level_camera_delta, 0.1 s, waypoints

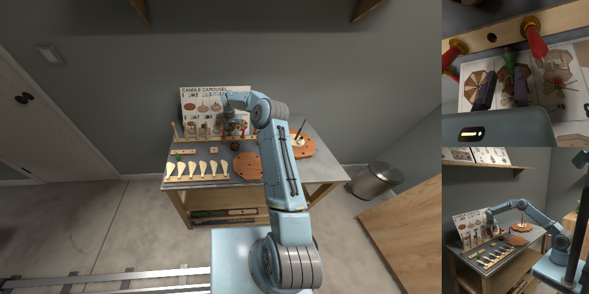R 45 585 707, 1 100 5, -100 1 -4, 32. Base. Camera 661, 0 73 68, 100 0 0

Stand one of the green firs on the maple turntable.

R498503500500500500500 B500500500
